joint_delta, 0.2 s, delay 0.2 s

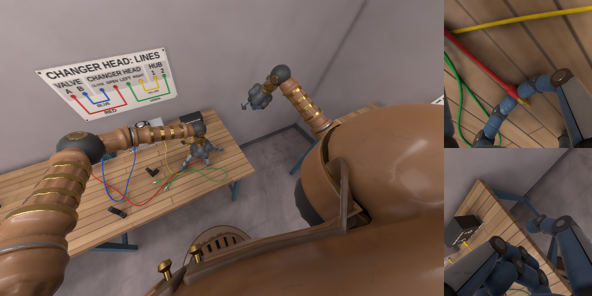R joints 82 56 -72 115 57 -90 -159, 671 -493 235, 47 8 -88, -88 5 -47, 0, tips 0 28 137, 30 0 179, 0 -24 92, -29 0 179. L joints 5 77 -110 86 78 -69 -90, 590 -143 1, 0 0 -100, 100 8 0, 8, tips 0 13 162, 145 0 158, 0 -15 162, -138 0 164. Torso joints 394. Base. Camera 102 -36 808, 52 -25 -81, -44 -90 0

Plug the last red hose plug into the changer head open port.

R500500500500500500500500t500506485i500500500m500501511r500500500 L503500501502499503499492t500483487i491500506m500526478r507500505 B500500500
